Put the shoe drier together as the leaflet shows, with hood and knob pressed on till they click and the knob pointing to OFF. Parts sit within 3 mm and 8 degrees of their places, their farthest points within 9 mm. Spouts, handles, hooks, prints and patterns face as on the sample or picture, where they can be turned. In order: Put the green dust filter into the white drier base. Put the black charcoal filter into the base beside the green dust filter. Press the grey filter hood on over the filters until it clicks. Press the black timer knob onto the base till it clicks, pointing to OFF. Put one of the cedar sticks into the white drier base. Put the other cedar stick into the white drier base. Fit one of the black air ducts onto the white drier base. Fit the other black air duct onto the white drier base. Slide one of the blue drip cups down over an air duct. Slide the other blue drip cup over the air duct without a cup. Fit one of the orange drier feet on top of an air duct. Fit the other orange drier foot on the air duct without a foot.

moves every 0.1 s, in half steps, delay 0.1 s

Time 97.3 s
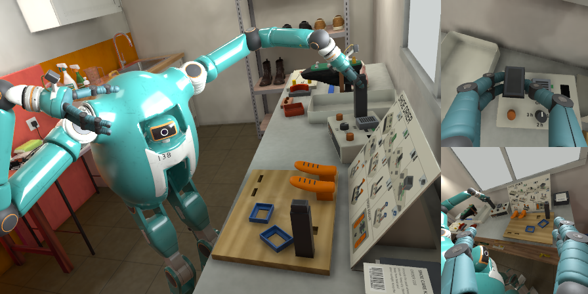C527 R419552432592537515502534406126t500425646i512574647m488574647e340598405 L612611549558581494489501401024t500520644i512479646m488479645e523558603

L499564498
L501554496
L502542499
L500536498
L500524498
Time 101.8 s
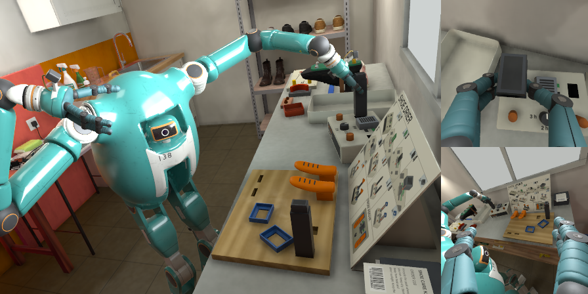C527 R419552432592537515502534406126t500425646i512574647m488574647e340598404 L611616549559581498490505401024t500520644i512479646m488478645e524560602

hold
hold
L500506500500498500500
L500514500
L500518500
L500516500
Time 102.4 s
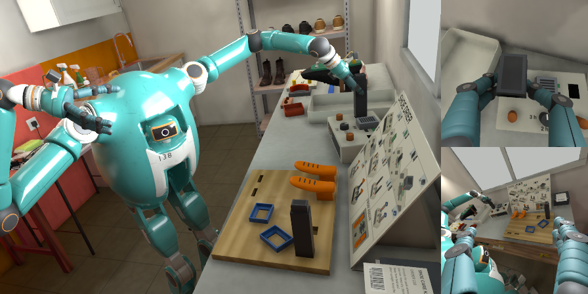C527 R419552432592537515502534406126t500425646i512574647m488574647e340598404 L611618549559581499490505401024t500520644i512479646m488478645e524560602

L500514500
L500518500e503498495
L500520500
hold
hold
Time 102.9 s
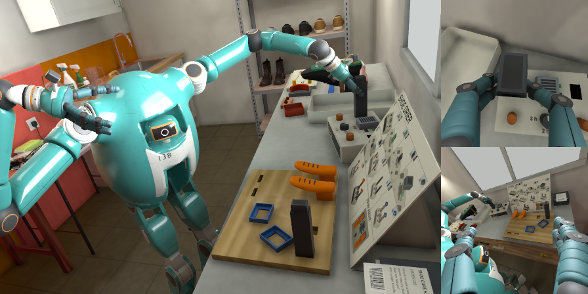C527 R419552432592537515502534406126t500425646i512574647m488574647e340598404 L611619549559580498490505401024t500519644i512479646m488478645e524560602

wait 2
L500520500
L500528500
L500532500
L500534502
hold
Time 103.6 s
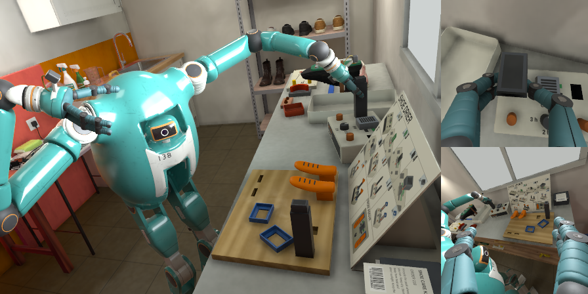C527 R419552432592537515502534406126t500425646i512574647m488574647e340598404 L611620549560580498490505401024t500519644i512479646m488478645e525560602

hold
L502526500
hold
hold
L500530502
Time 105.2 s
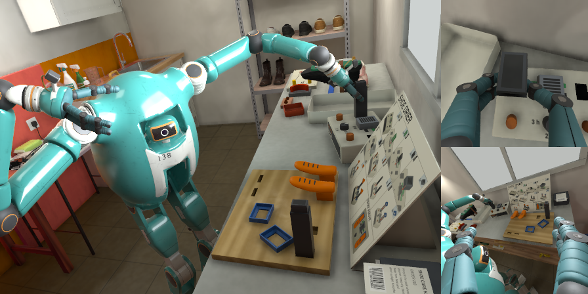C527 R419552432592537515502534406126t500425646i512574647m488574647e340598404 L611625549560580498490505401024t500519644i512479646m488478645e525562601

L500530502
L500520502
L500514502
L500510500
L500508500
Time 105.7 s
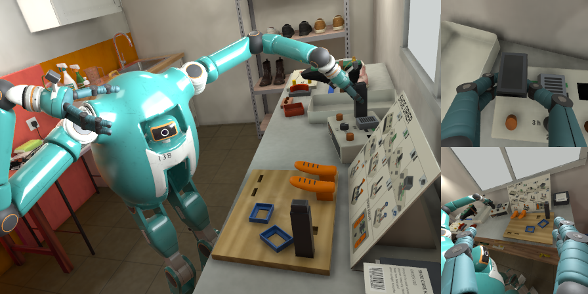C527 R419552432592537515502534406126t500425646i512574647m488574647e340598404 L611626549559580498490505401024t500520644i512479646m488479645e525562601

hold
hold
L500514500
L500520500
L500526500
L500530500
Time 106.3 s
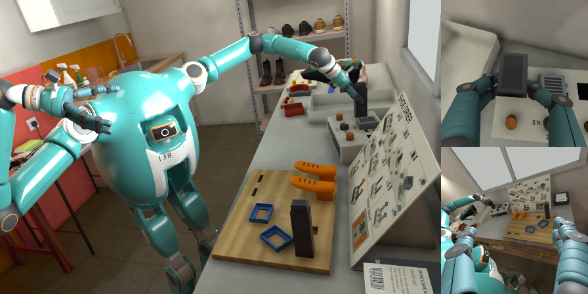C527 R419552432592537515502534406126t500425646i512574647m488574647e340598404 L611626549560580498490505401024t500519644i512479646m488478645e525562601

hold
hold
L501522502
L500516502
L500512502
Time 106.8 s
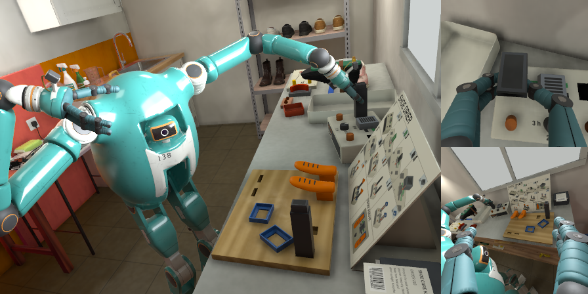C527 R419552432592537515502534406126t500425646i512574647m488574647e340598404 L611626549560580498490505401024t500519644i512479646m488478645e525562601

L500508500
hold
L500508500
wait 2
Lt500487495i500512496m500511497
Lt500499500i500501500m500501500
Lt500501500i500499500m500499500
Lt500502500i500497500m500497500
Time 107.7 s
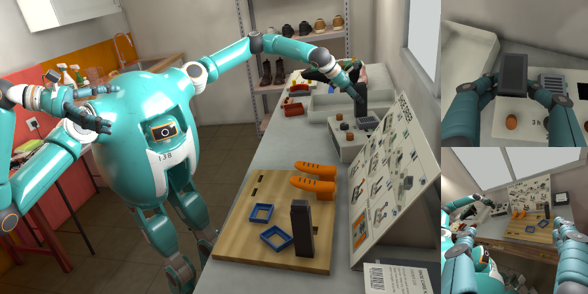C527 R419552432592537515502534406126t500425646i512574647m488574647e340598404 L611626549559581498490505401025t500520644i512478646m488478646e525562601

Lt500503500i500497500m500497500
Lt500504500i500496500m500496500
Lm500498500
Lt500504500
Lt500503501i500498500m500499501
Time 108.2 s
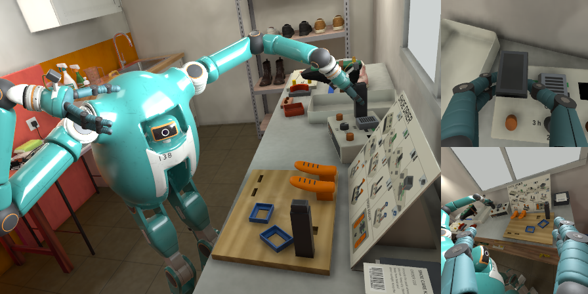C527 R419552432592537515502534406126t500425646i512574647m488574647e340598404 L611627549559581498490505401035t500525644i512473646m488473646e525562601

Lt500503501i500499500
L494496500m500499501
L479486503m500499500
L464476503t500501500
L454468503
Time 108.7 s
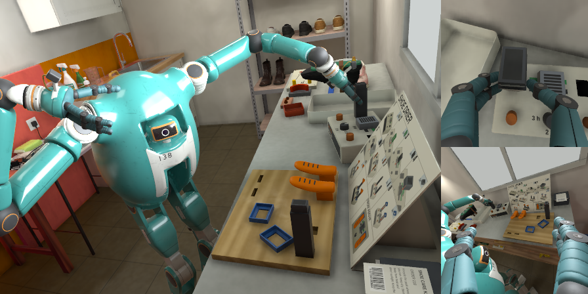C527 R419552432592537515502534406126t500425646i512574647m488574647e340598404 L609626549559581498490505401039t500529645i512472647m488472647e524561602

L447466499
L445468490
L446474468500502500500t500501500i500499500m500499500
L448482437500504500500
L447492416500506500500
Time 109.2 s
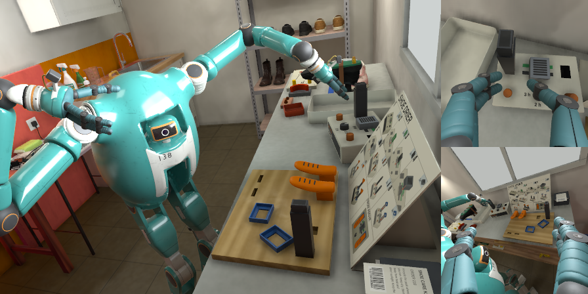C527 R419552432592537515502534406126t500425646i512574647m488574647e340598404 L594617545559581498490505401041t500530645i512472647m488471647e519553607

L447494406i500499500
L445494406498504500500
L445492406499506498500
L447492408499506498500e537534443
L445494406498506500500e536530431
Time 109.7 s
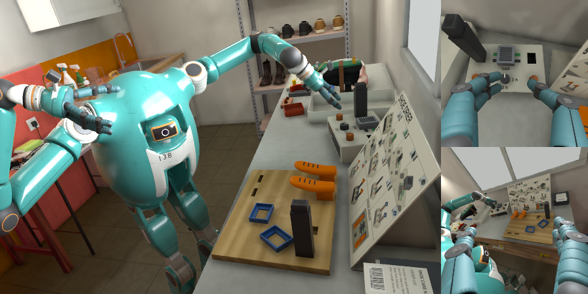C527 R419552432592537515502534406126t500425646i512574647m488574647e340598404 L579614520560580494485504401042t500530645i512471647m488471647e527562597

L445494406
L447490406499504498500
L445500406500506500500
L445494406500506500500
L447492406499506498500
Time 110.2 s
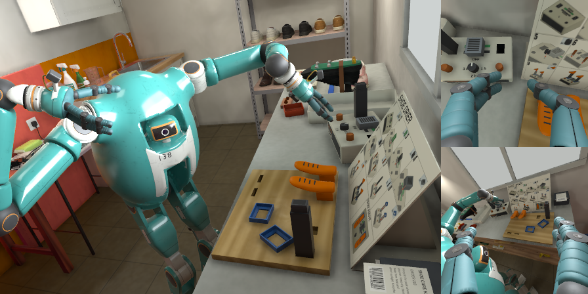C527 R419552432591537515502534406126t500425646i512574647m488574647e340598405 L565613494560579490480503402042t500530645i512471647m488471647e536570576

L445494406499506498500
L447494408
L447494408498504500500
L445494406498506500500e489490404
L445492406499506498500e483476405
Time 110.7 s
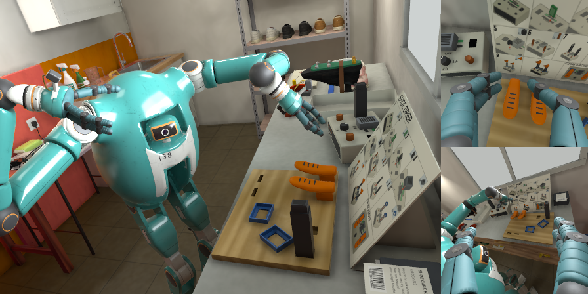C527 R419552432591537515502534406126t500425646i512574647m488574647e340598404 L550611469561578487476503403042t500530645i512471647m488471647e537575549

L445490406499506498500
L445492408498506500500e469480410
L445494408500506500500e462474412
L447492408499506498500e456480413
L445494406498506500500
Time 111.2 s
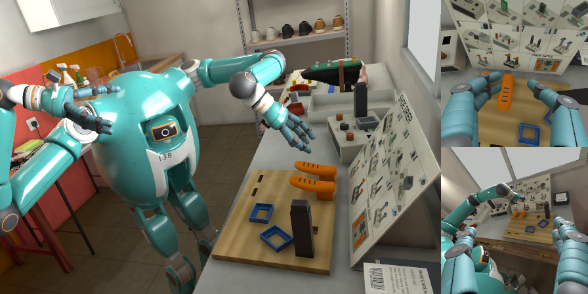C527 R419552432592537515502534406126t500425646i512574647m488574647e340598404 L535609443561577484471503404042t500530645i512471647m488471647e530569524

L445496408498506500500
L445492408499506498500
L445494406499506498500
L447502408498506500500
L446516410498506500500
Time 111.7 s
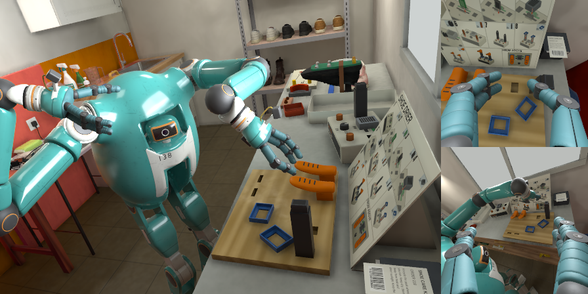C527 R419552432592537515502534406126t500425646i512574647m488574647e340598404 L522607420561576480467502406042t500530645i512471647m488471647e513567501

L454534422
L467552442498504500500
L482556465
L493548486
L499528498
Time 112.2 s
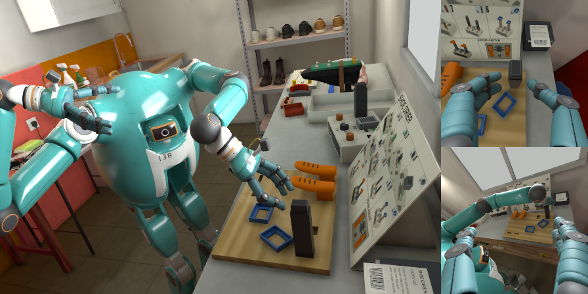C527 R419552432591537515502534406126t500425646i512574647m488574647e340598404 L512617402561576478464502407042t500530645i512471647m488471647e495571488

L500514500
hold
L500500500
hold
hold
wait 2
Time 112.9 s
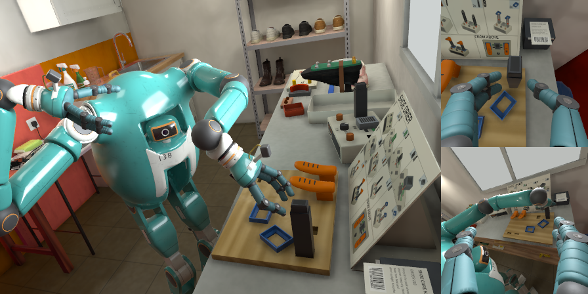C527 R419552432592537515502534406126t500425646i512574647m488574647e340598404 L511620402561576477463501407042t500530645i512471647m488471647e495573487

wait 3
L507512496t500498500i500502500m500502500
L516524494t500493499i500505499m500506499
L518532492500500498500t500498500i500502500m500502500
L520532493t500501500
L520536493
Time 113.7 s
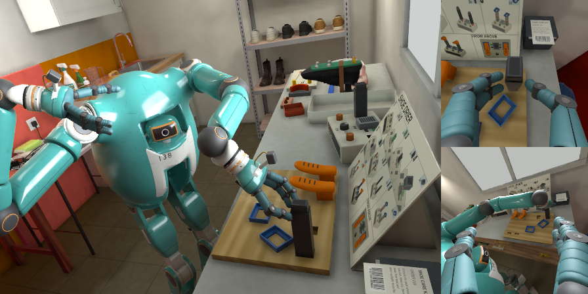C527 R419552432592537515502534406126t500425646i512574647m488574647e340598404 L515625400561576477463502407035t500526645i512473646m488474646e494576487

L520536493498500500500m500499500
L516532494m500499500
L514524495
L509514496
hold
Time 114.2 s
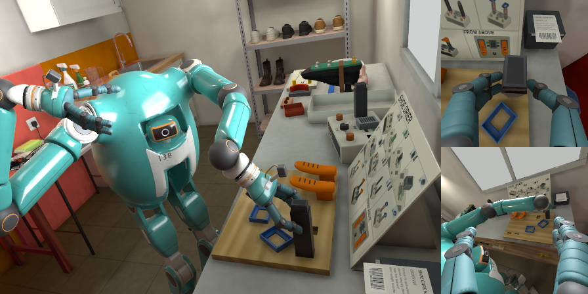C527 R419552432592537515502534406126t500425646i512574647m488574647e340598404 L519633399562575477463501407039t500529645i512473646m488473646e492580486

hold
Lt500497500i500504500m500504500
L500500500500498500500t500489500i500511500m500511500
Lt500498500i500502500m500502500
Lt500489497i500509498m500509498
Lt500480491i500516494m500516494
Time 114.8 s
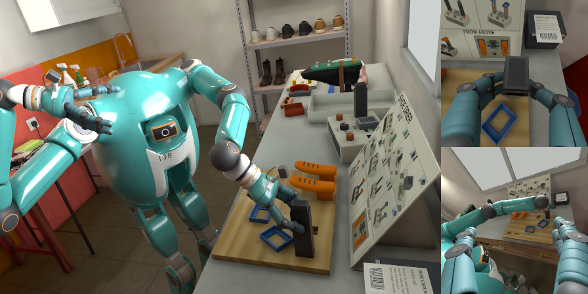C527 R419552432592537515502534406126t500425646i512574647m488574647e340598404 L519634399562575477464501407028t500523645i512478647m488478647e491581486

Lt500472487i500522491m500522491
L500498500t500474488
L500486500t500474488i500522492m500522492
L500472500
L506464508
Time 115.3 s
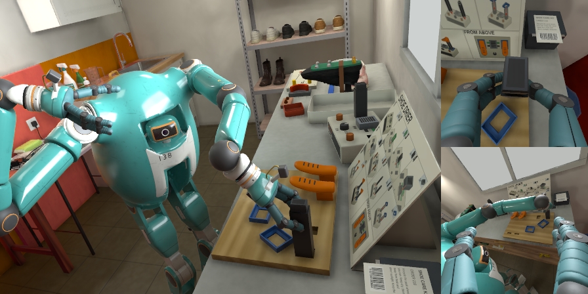C527 R419552432592537515502534406126t500425646i512574647m488574647e340598404 L519633399562575477464501407024t500521644i512480646m488480646e491580486

L514464518
L532462537500498500500
L547464557500496500500
L559464570500494500500e582488560
L560464573
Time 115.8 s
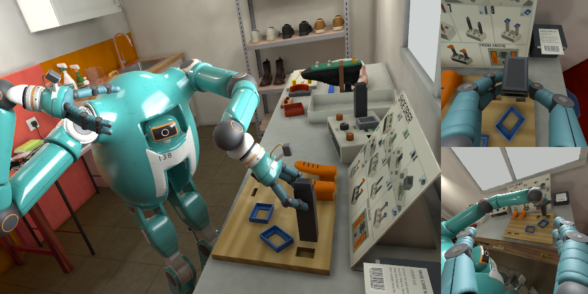C527 R419552432592537515502534406126t500425646i512574647m488574647e340598404 L524624405562575478465501406024t500521644i512480646m488480646e503574493

L561462575500494500500
L563460576500494500500
L561462575502494500500
L563462576502494500500
L561462575
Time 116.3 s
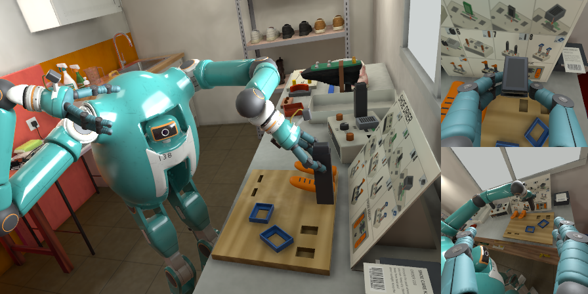C527 R419552432592537515502534406126t500425646i512574647m488574647e340598404 L542613427563575481470501405024t500521644i512480646m488480646e522570511

L561462575500496500500
L561462575500494500500
L562462573502494500500
L564460574502494500500
L561460575500494500500
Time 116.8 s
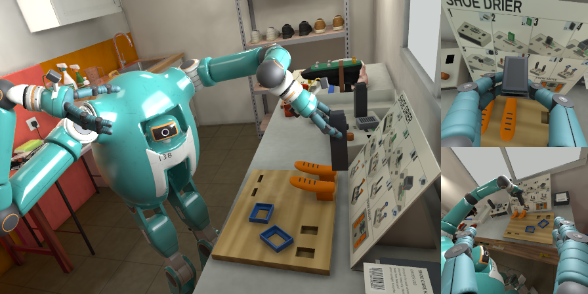C527 R419552432592537515502534406126t500425646i512574647m488574647e340598404 L559603447564575484474501403024t500521644i512480646m488480646e532564530

L561462575500494500500
L561462575
L561462575500496500500
L561462575500494500500
L561462575502494500500
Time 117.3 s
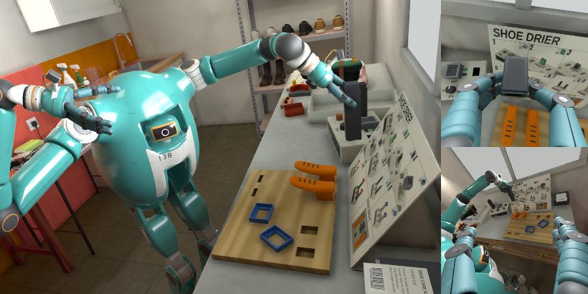C527 R419552432592537515502534406126t500425646i512574647m488574647e340598404 L576592468564575487478501402024t500521644i512480646m488480646e536559549

L563460576500494498500
L561462575500494498500
L561466575500494500500
L563482576
L562508573500496500500
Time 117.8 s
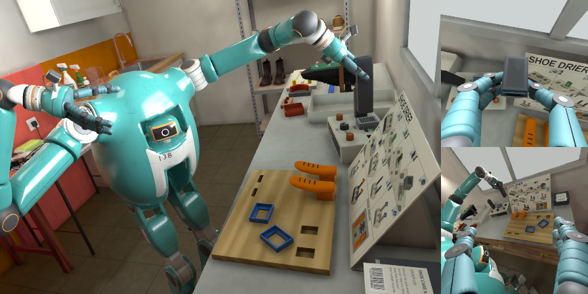C527 R419552432592537515502534406126t500425646i512574647m488574647e340598404 L593582488565575491484502401024t500521644i512480646m488480646e536556563

L550544562
L536574544500496500500
L524592529
L514598518
L506592508
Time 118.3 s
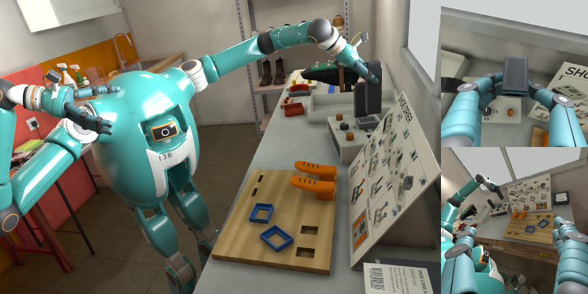C527 R419552432592537515502534406126t500425646i512574647m488574647e340598404 L605595503565575493487502401024t500521644i512480646m488480646e535560574

L503580503
L500560500
L500540500
L500518500
hold
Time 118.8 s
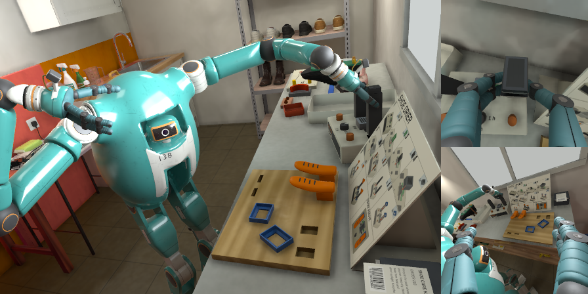C527 R419552432592537515502534406126t500425646i512574647m488574647e340598404 L606614504565575493487502401024t500521644i512480646m488480646e536567576

hold
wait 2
L502502500502496500500
L504504501502494500500
L502510500
L500514500500498500500
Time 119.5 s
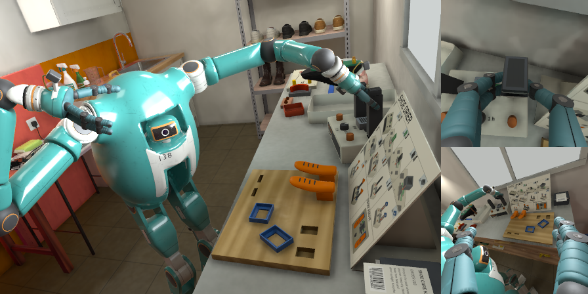C527 R419552432592537515502534406126t500425646i512574647m488574647e340598404 L606615504565576495489503401024t500521644i512480646m488480646e536567575

L500518500
L500520500e500500498
L498528500
L500538500
L500544500
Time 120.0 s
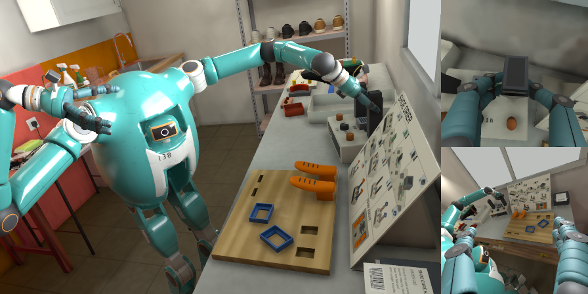C527 R419552432592537515502534406126t500425646i512574647m488574647e340598404 L606618504566575495490502401024t500521644i512480646m488480646e536568574

L500548502
L500548502
L500544502
L500540502
L501538502
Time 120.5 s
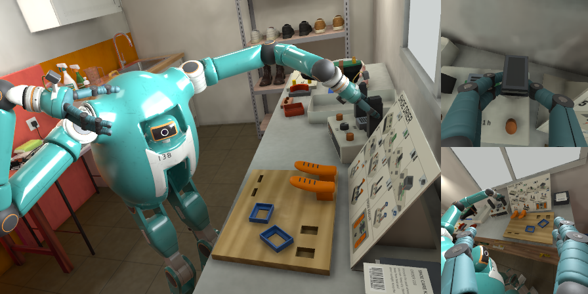C527 R419553432592537515502534406126t500425646i512574647m488574647e340598404 L606623504566575495490502401024t500521644i512480646m488480646e537570574

L501534502
hold
L500520502
L500514502
L500510502
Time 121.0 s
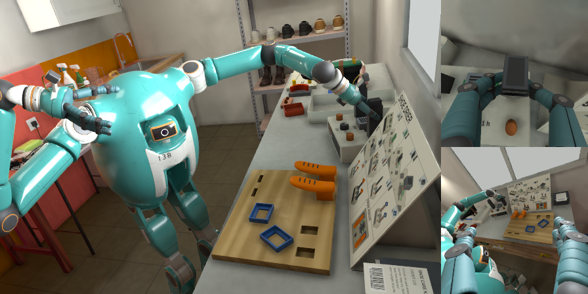C527 R419552432592537515502534406126t500425646i512574647m488574647e340598404 L606625504566575495490502401024t500521644i512480646m488480646e537571574

L500506502
L500504502
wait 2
Lt500480492i500516494m500516494
Lt500493498i500506499m500506499
Lt500501500i500499500m500499500
Lt500502500i500498500m500498500
Lt500503500i500497500m500497500
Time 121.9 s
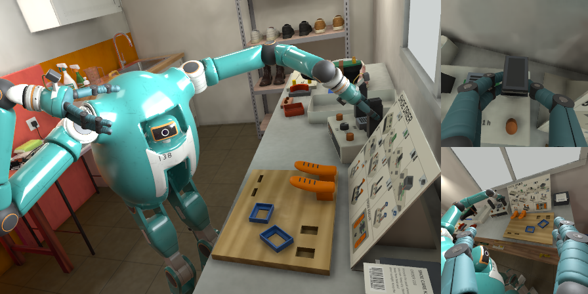C527 R419552432592537515502534406126t500425646i512574647m488574647e340598404 L606624504566575495490502401026t500522644i512479647m488479647e537570574

Lt500503500i500496500m500496500
Lt500506500i500494500m500494500
Lt500504501
hold
hold
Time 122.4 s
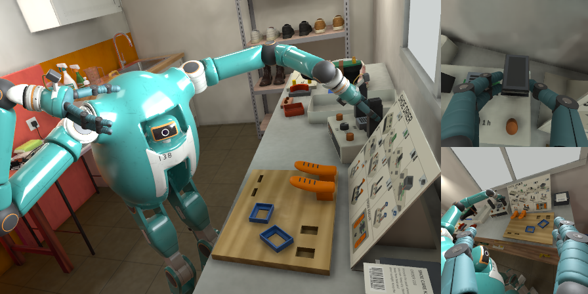C527 R419552432592537515502534406126t500425646i512574647m488574647e340598404 L606625505565576495490502401038t500529645i512473646m488473646e537570574

L498500500
L487490501
L475478502
L462468503
L454464503
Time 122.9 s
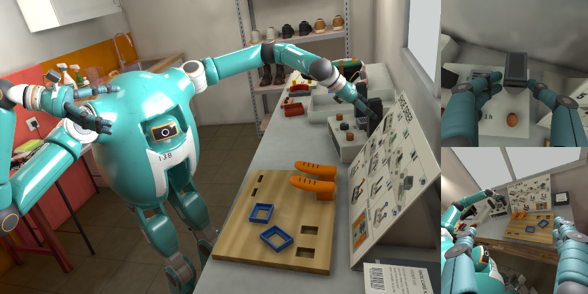C527 R419552432592537515502534406126t500425646i512574647m488574647e340598404 L602622505565576495490503401040t500529645i512472646m488472646e536569576

L447464497500502500500
L442474485500506500500t500505500i500495500m500496500
L435494463500514498500t500513500i500487500m500487500
L430514441502520499500t500513500i500487500m500487500
L427524430502524499500
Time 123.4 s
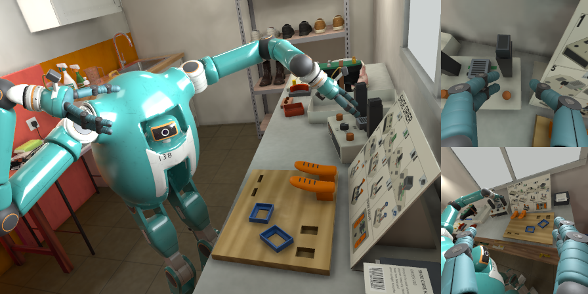C527 R419552432592537515502534406126t500425646i512574647m488574647e340598404 L589615501566575491485502401049t500534645i512467647m488468647e535565579

L425524428500526498500t500504500e508512461
L423524429500526498500
L424524427500526498500
L425528429502524499500
L425526429503524497500
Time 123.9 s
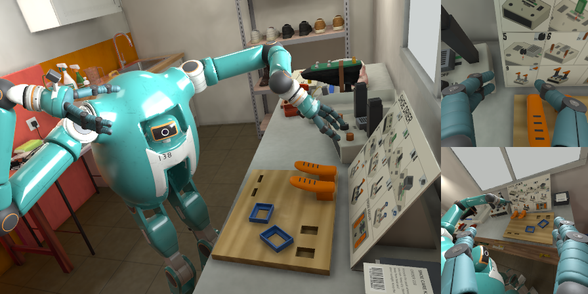C527 R419552432592537515502534406126t500425646i512574647m488574647e340598404 L566622480563574476460504408067t500543645i512458646m488458646e537570569

L425524428501526496500
L425524428500526498500
L425524428500524498500e497518437
L425524428500524498500
L425522428500526498500
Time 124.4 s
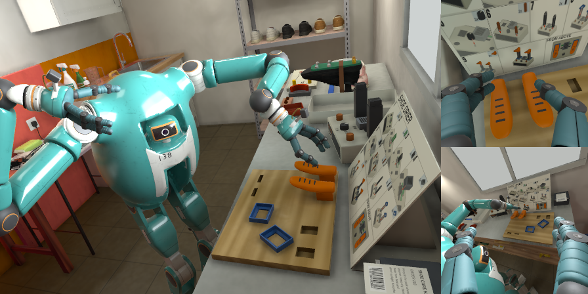C527 R419552432592537515502534406126t500425646i512574647m488574647e340598404 L548628462559573464442507419067t500543645i512458646m488458646e538576553

L425526429500526498500
L425524428501526496500
L425524428501524496500
L425524428500524498500
L424524427500526498500
